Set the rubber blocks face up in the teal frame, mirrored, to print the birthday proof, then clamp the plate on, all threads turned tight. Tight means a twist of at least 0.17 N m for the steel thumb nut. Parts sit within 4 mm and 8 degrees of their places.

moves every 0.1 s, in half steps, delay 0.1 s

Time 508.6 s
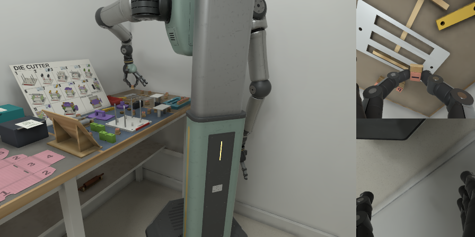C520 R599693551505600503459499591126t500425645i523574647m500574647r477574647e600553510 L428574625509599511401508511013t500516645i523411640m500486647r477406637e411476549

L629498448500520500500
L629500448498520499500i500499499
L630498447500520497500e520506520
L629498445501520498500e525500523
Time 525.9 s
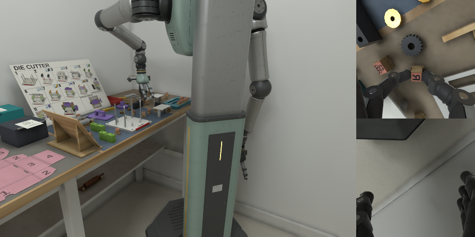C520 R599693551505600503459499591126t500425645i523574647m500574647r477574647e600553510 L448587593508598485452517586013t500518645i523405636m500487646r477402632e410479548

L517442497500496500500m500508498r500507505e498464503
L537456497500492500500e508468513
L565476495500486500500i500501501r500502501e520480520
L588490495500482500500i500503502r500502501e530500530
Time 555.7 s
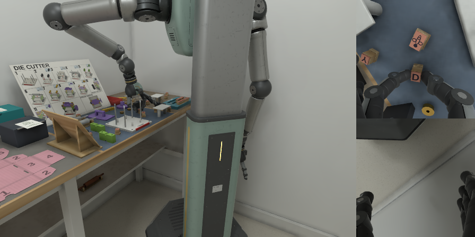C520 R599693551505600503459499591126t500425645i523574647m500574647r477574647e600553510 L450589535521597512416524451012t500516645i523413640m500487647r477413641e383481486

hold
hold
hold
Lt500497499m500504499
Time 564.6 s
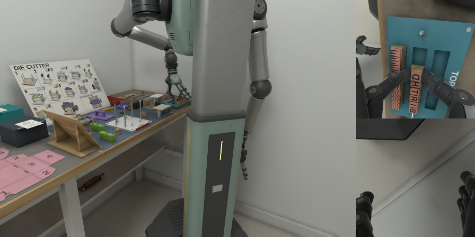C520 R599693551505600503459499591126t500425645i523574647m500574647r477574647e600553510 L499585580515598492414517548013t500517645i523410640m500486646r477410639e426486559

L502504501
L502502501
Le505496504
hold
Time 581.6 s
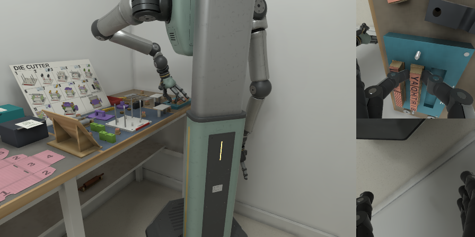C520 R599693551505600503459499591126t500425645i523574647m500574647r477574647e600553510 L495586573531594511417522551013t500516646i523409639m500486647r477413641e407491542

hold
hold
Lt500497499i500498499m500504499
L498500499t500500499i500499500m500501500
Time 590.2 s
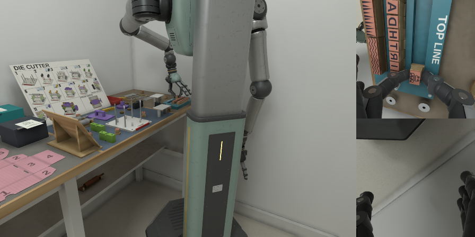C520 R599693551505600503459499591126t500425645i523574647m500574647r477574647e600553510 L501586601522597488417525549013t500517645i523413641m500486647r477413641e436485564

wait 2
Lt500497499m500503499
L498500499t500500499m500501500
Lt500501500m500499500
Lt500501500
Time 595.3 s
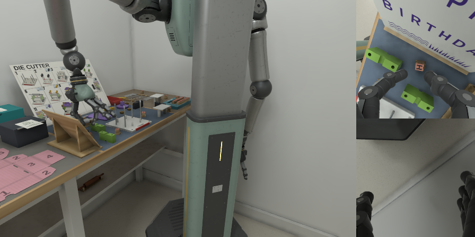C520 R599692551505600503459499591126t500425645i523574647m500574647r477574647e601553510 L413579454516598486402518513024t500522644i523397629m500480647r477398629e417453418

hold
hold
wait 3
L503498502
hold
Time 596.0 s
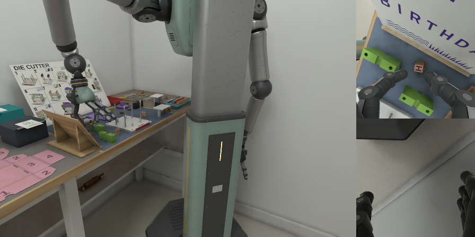C520 R599692551505600503459499591126t500425645i523574647m500574647r477574647e601553510 L413581454515598486402517512024t500522644i523397629m500480647r477398629e416454418

hold
hold
L502502501500504500500
L502508501500508500500
L502512501500510500500
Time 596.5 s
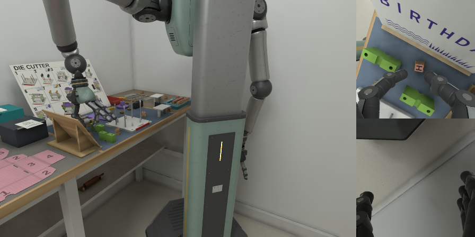C520 R599692551505600503459499591126t500425645i523574647m500574647r477574647e601553510 L413581454515598485402517514024t500522644i523397629m500480647r477398629e415454418

L502518501500508500500
L500524500500504500500
L500526500
L502522501
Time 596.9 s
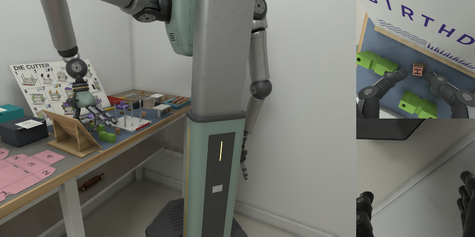C520 R599692551505600503459499591126t500425645i523574647m500574647r477574647e601553510 L413586454515598485403517518024t500522644i523397629m500480647r477398629e412456420

L502518501t500499501m500502500
L503512500t500496501m500505500
L502506501t500496500
Lt500495500m500505500
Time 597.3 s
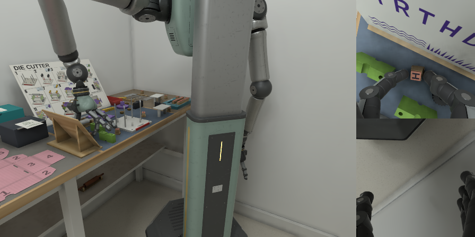C520 R599692551505600503459499591126t500425645i523574647m500574647r477574647e601553510 L413590454515598485403517518022t500521645i523397629m500482647r477398629e410458422

Lt500494500m500506500
hold
Lt500498499i500501501m500504498r500500501
L502494501500502500500t500496498i500506505m500507496r500503503
L501490506501504498500r500505504e502498497
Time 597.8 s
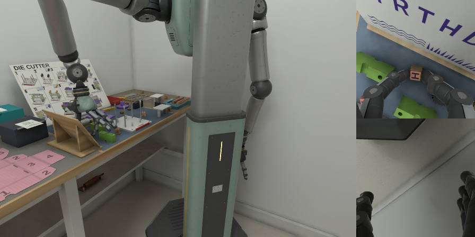C520 R599692551505600503459499591126t500425645i523574647m500574647r477574647e601553510 L413590455514598485403517518014t500517646i523397629m500485648r477398629e410459422

L500474520501506496500t500494498i500506505m500509497r500506505e502496497
L497456538500510493500i500506505m500508498r500506505e495496506
Re499502494 L495438558501516491500i500506505r500506505e488494513
L495428575503518490500i500506504r500507505e477496525
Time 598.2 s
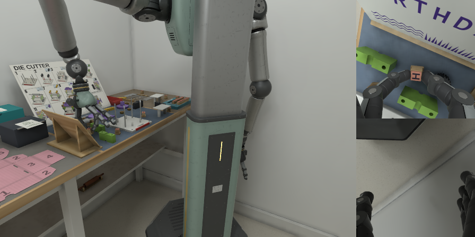C520 R599693551505600503459499591126t500425645i523574647m500574647r477574647e601553510 L413584459517597485405520523013t500517645i523404634m500486646r477403634e410458423

L494428590501518488500i500503502e462506539
L495436595500516490500e449504560
L502452603498508493500i500502501r500504502e439504574
L514470607496502495500
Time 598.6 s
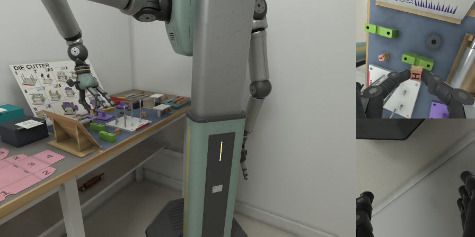C520 R599692551505600503459499591126t500425645i523574647m500574647r477574647e600553511 L411569477522596484410527536013t500517645i523409638m500486647r477410639e403457430

L526486610496496499500
L534496609496494502500i500503502r500501501
L545500605496494502500
L555500602498496503500
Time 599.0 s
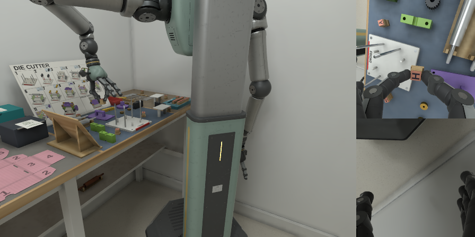C520 R599692551505600503459499591126t500425645i523574647m500574647r477574647e600553511 L416566500524595481410529533013t500517645i523411640m500486647r477413640e390465450

L563504598498500506500
L571508593498502506500
L576512590499504504500e490538636
L580514590500506503500e502520647
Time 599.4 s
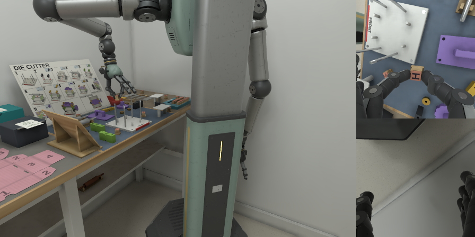C520 R599693551505600503459499591126t500425645i523574647m500574647r477574647e600553511 L429567521521595478409527532013t500517645i523413641m500486647r477413641e383476476

L581514589502506504500e514496654
L584516588502506504500e529482657
L584516588502506504500e545470659
L584516586500506503500e559470650
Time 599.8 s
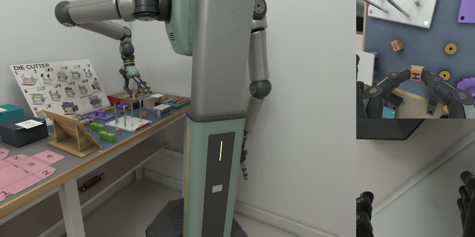C520 R599693551505600503459499591126t500425645i523574647m500574647r477574647e600553511 L446570541516596477410524536013t500517645i523413641m500486647r477413641e386476510

L582516587502506501500e568488631
L582516587503506502500
L586518585503506502500
L585518584503506502500
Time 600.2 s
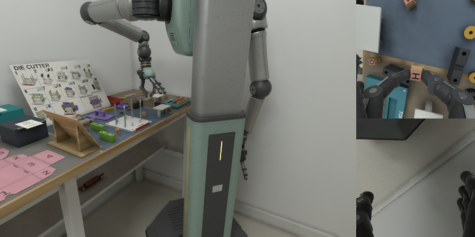C520 R599693551505600503459499591126t500425645i523574647m500574647r477574647e600553510 L461574558513596477411522540013t500517645i523413641m500486647r477413641e401473538

L584518586504506501500
L583518583504506501500
L584518581504506501500e599508567
Re499500504 L581516579504506501500
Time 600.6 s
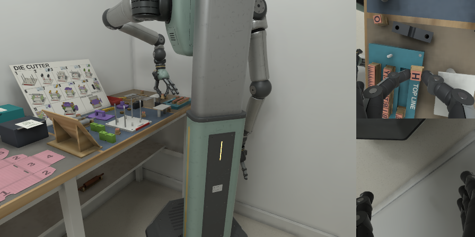C520 R599693551505600503459499591126t500425645i523574647m500574647r477574647e600553510 L480578577511597478412520544013t500517645i523413641m500486647r477413641e420478556

L569512568504504501500
L552510550504504501500
L530508530
L512502514
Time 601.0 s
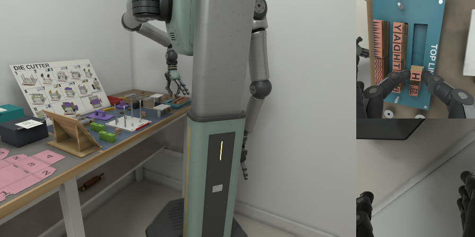C520 R599693551505600503460499591126t500425645i523574647m500574647r477574647e600553511 L497582594509598480414517548013t500517645i523413641m500486647r477413641e440479566

hold
hold
hold
hold
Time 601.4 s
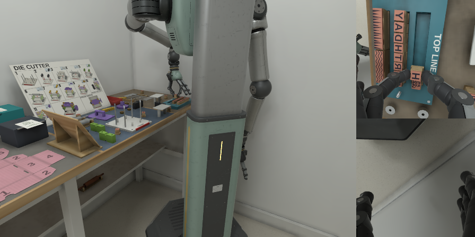C520 R599693551505600503459499591126t500425645i523574647m500574647r477574647e600553510 L499582596509598481414517549013t500517645i523413641m500486647r477413641e443479567

hold
hold
L496498495
hold
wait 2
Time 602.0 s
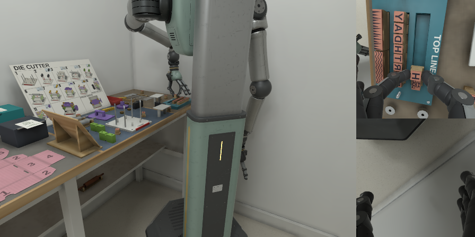C520 R599693551505600503459499591126t500425645i523574647m500574647r477574647e600553511 L499582596509598481414517549013t500517645i523413641m500486647r477413641e442479567

L501504498
L502508501500502500500
L502508501
L500506500
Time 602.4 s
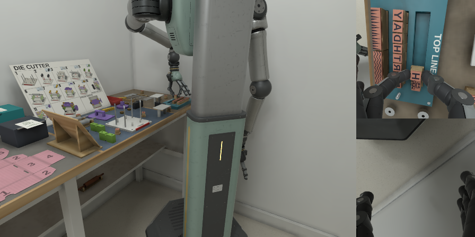C520 R599693551505600503459499591126t500425645i523574647m500574647r477574647e600553511 L499583597508598481415517549013t500517645i523413641m500486647r477413641e443480567

L500506497
L500506497
L500506497
L498504499
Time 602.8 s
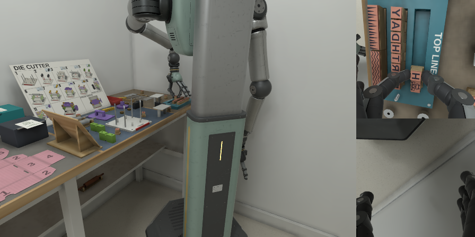C520 R599693551505600503459499591126t500425645i523574647m500574647r477574647e600553511 L499585597508598481415517550013t500517645i523413641m500486647r477413641e444481567

L500502500
L500502500
hold
hold
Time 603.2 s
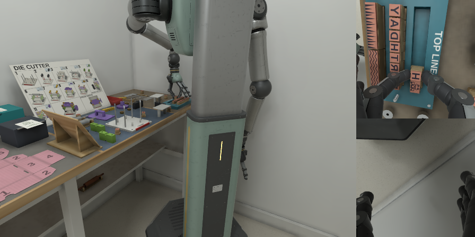C520 R599693551505600503459499591126t500425645i523574647m500574647r477574647e600553511 L499586597508598481415517550013t500517645i523413641m500486647r477413641e444482568

L500498497
hold
Lt500495498m500506498
Lt500498500m500502500
L498498499t500501500m500499500
hold
Lt500501500
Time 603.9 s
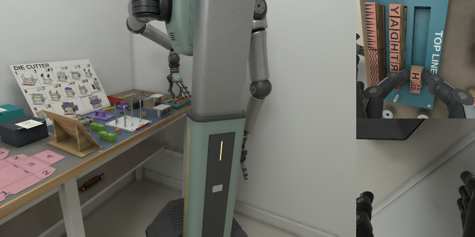C520 R599693551505600503459499591126t500425645i523574647m500574647r477574647e600553511 L499586597508598481415517550014t500517645i523413641m500485647r477413641e444482568

Lt500501500m500499500
Lt500503500m500497500
Lt500504500
Lt500502500i500497498m500497500r500497498
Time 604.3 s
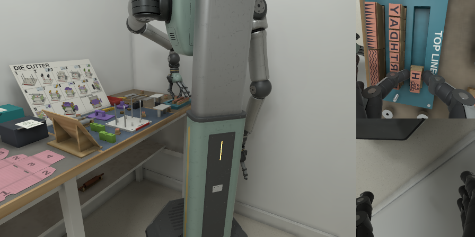C520 R599693551505600503459499591126t500425645i523574647m500574647r477574647e600553511 L499586597508598481415517550016t500519645i523413641m500484647r477413641e444482568

Li500491494r500491494
hold
L498492496m500499500
L498484496m500498500
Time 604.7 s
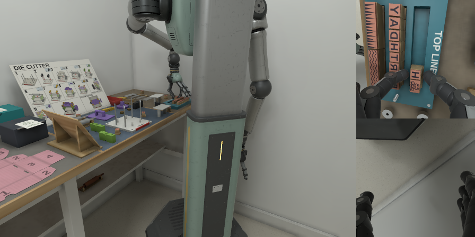C520 R599693551505600503459499591126t500425645i523574647m500574647r477574647e600553511 L499586597508598481415517550021t500521645i523407637m500482647r477407637e444481568

L498474496501502498500t500502500i500496497m500497500r500496497
L499468494501508498500i500495496r500495496
L497474483501526498500i500494495r500495495
L494488471500546497500r500496496
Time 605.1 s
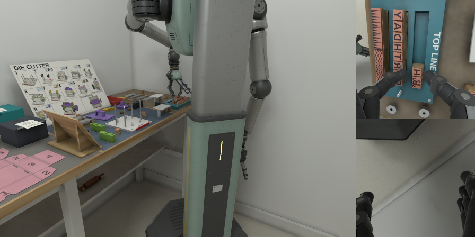C520 R599693551505600503459499591126t500425645i523574647m500574647r477574647e600553511 L499581597509598481416517552025t500522646i523402634m500479647r477402633e443479567

L493496458498568496500i500497497
L492498450499584494500
L491498444498590493500
L492498442496590495500i500499499e518470506
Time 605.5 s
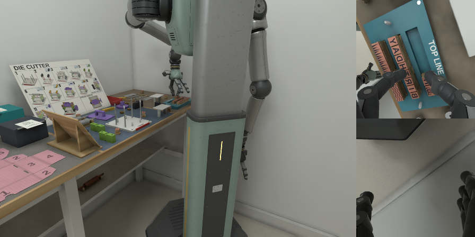C520 R599693551505600503459499591126t500425645i523574647m500574647r477574647e600553511 L498580589501598478450520584026t500523646i523399630m500479647r477398630e443474568

L492498442495592496500e527468510
L491498444495592496500e527470507
L492498442495592496500e527470507
L492500442495592496500r500499500
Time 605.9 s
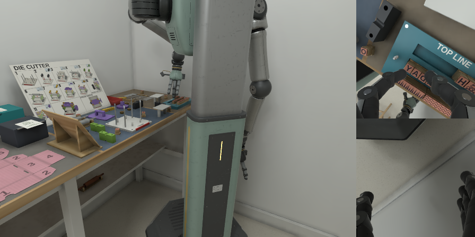C520 R599693551505600503459499591126t500425645i523574647m500574647r477574647e600553511 L496579577489597478515523596026t500523646i523398629m500479647r477398629e448468569

L492498442494592498500
L492498442494590501500
L492498442494590501500
L492498442494592501500
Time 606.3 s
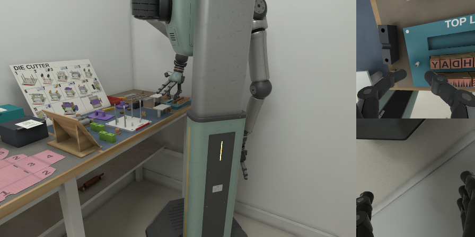C520 R599693551505600503459499591126t500425645i523574647m500574647r477574647e601553510 L494580565477596486572526564026t500523646i523398629m500479647r477397629e455463571

L491498441495592504500
L490498443496588505500e534514505
L492500450498576503500
L494504461499560502500
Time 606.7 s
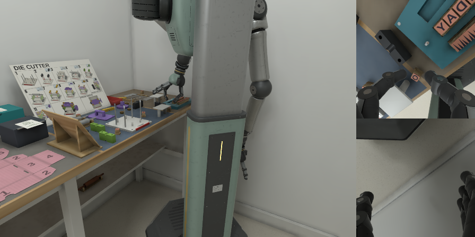C520 R599693551505600503459499591126t500425645i523574647m500574647r477574647e600553510 L492579555471596499595529510026t500523646i523398629m500479647r477397629e463462572

L494512474499540502500
L497520483499520502500
L500520493
L500514497
